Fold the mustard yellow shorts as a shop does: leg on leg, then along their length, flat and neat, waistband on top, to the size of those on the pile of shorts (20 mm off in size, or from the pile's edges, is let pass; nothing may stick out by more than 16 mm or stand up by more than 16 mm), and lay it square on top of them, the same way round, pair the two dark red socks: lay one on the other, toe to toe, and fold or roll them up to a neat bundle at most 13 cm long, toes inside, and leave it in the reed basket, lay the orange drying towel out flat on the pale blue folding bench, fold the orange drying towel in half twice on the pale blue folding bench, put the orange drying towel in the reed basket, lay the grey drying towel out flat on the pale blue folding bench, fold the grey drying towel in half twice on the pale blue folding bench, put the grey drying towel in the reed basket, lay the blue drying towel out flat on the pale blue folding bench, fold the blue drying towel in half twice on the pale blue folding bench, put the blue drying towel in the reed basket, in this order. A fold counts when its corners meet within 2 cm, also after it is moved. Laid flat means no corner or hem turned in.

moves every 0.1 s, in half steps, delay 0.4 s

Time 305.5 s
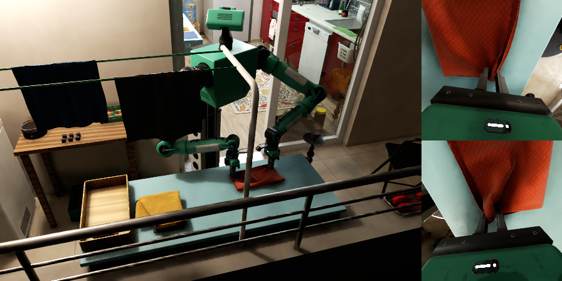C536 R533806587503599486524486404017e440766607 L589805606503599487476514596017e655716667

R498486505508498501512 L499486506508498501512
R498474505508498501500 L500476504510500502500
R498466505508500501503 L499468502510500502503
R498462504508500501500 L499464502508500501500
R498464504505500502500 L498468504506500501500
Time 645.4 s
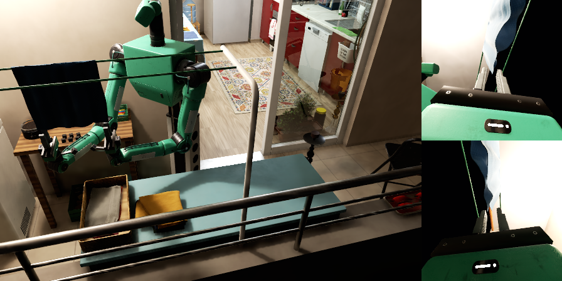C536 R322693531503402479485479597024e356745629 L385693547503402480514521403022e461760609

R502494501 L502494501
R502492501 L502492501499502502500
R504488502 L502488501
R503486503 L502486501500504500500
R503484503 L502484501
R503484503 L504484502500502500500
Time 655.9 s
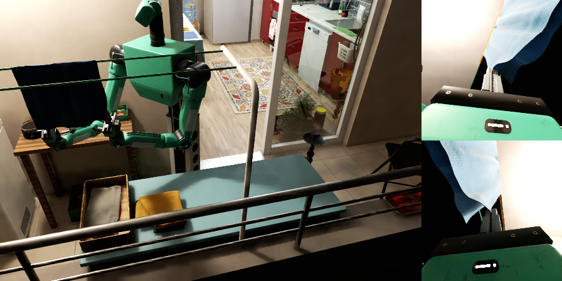C536 R319679541509409460480459589002e348751647 L383679557499406465497535406002e463761616

R503482532514510502500 L513482515516518498500
R505482533514510502500 L514482513517518497500
R505484533514510502500 L514482513517516497500e515500526
R504488526510508502500 L511486509512512499500
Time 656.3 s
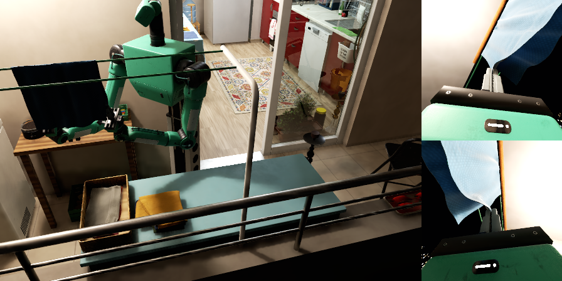C536 R319675547509412452484452586002e347753655 L385676560493410458487543411002e467761619

R502490514505504502500 L506492505507506499500
R502494505502502501500 L504496502
hold
L504498500
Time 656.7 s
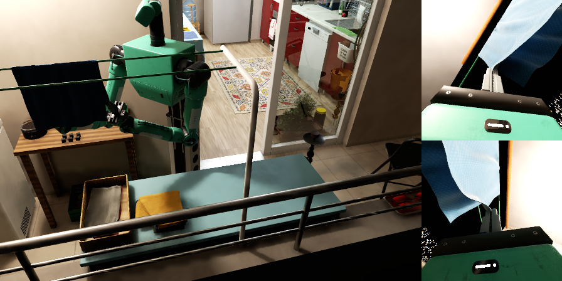C536 R320672554506418443491442581002e345755665 L387672563485416448477554419002e470761626

L504498500500502500500
L504498502
hold
hold
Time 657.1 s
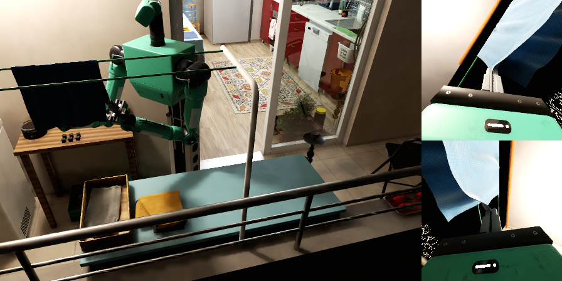C536 R319672555505419441493441581002e344755667 L387672563484417447476556420002e471761628

hold
R504494502 L504494502
R504480502e498482499 L504482502e499482497
R504466502e497464501 L504468502e500466496
R504464502e500462500 L504464500e501462498
R504476500e500474500 L504474500e498472499
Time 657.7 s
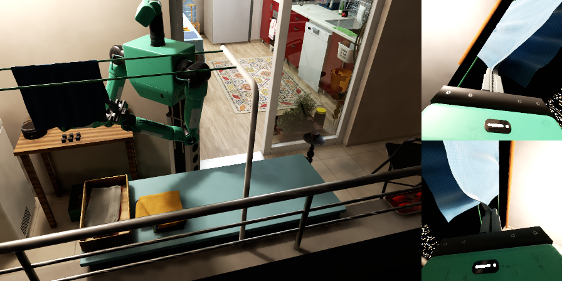C536 R319671555505419442493441581002e344755667 L388671563483417447476556421002e471761628

Re501488498 Le498488499
hold
R502498501
hold
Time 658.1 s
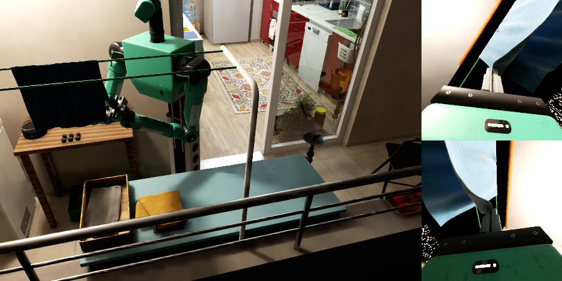C536 R319666555505419442493441581002e344750667 L388666563483417447476556421002e471756628

hold
Le499502493
Le504504476
Le512504459
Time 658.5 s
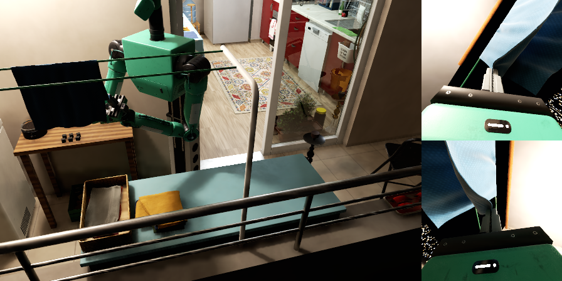C536 R319665555505419442493441581002e344748667 L388665563483417447476556421002e471754628

Le510504463
hold
hold
hold
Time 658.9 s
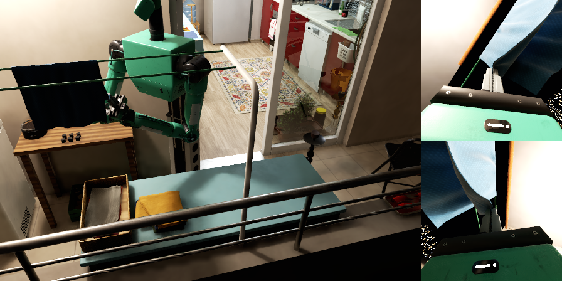C536 R319665555505419442493441581002e344748667 L388664563483417447475556421002e472755626

hold
hold
B498499499
B488497497
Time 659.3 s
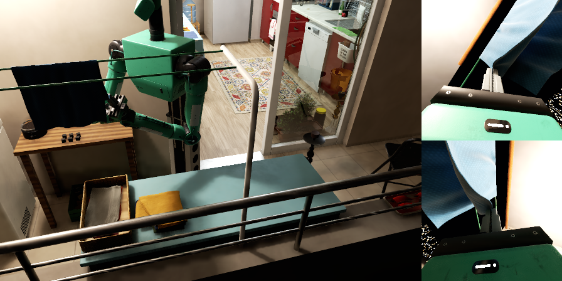C536 R319665555505419442493441581002e344748667 L388665563483417447476556421002e473755621

B474493493
B461490490
B453489488
R504494511 B454489488
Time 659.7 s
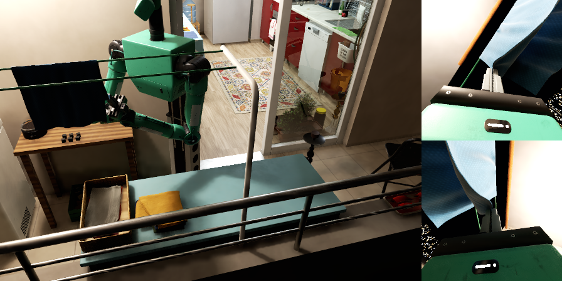C536 R319665556505419441493441581002e344748668 L387665563483417447475556421002e473755622

B465491491
B479495495
B491497497
B490494494
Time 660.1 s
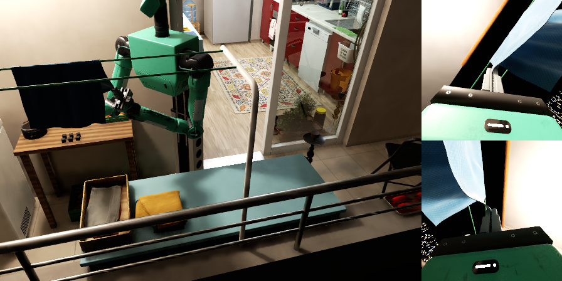C536 R323664582503419442496442581002e351748692 L392664587481417448472555421002e479755641

B479487488
B465479482
B455474477
B450472475
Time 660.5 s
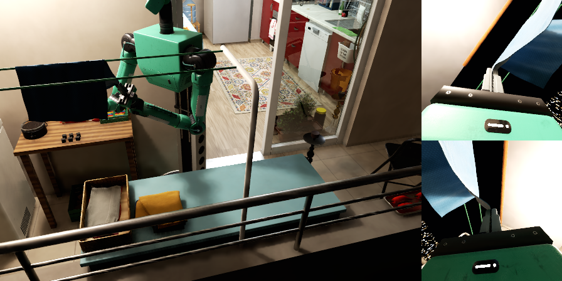C536 R323665587502419441497441581002e353748698 L392665591481417447472556422002e480755646

B450472474
B454474476
B462478480
B472484485
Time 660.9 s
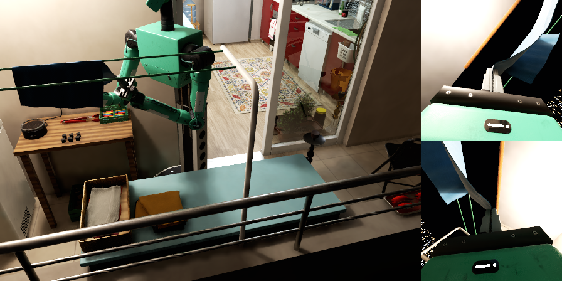C536 R319664620498419442503442581002e357748728 L388664620477417450466555424002e480755666

L503500497 B484491491
hold
hold
hold
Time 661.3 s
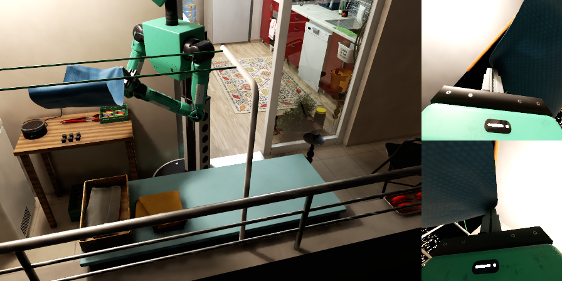C536 R317664645495419442507441581002e360748748 L385664641474417451462556426002e480755681

hold
hold
hold
hold
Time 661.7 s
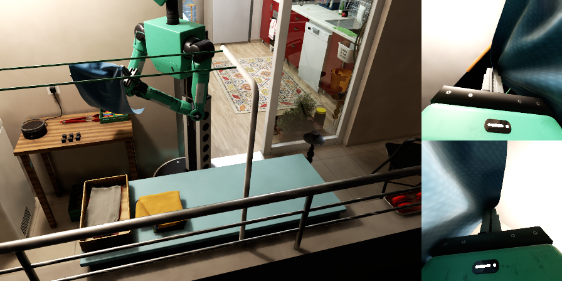C536 R317665648494419441508441580002e362748754 L385665643473417451461556427002e480755685

hold
hold
hold
hold
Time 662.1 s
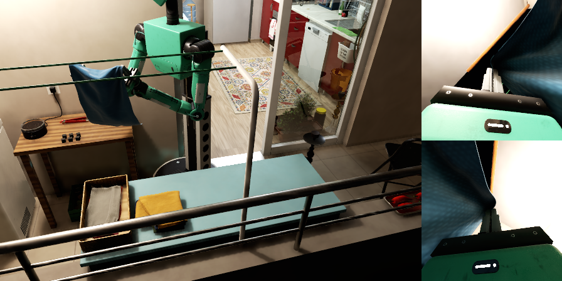C536 R317664649494419442508441581002e362748755 L385664644474417451461556427002e480755685

hold
R504498502
hold
hold
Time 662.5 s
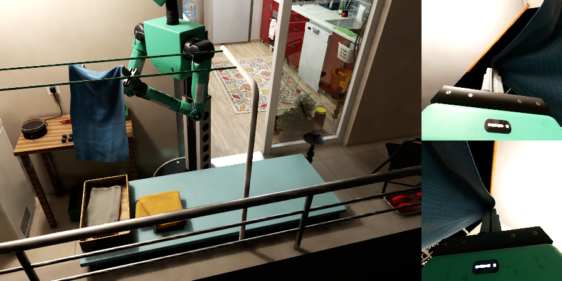C536 R317665649494419442508441581002e362748754 L385665643474417451461556427002e480755685

L504498502
hold
hold
hold
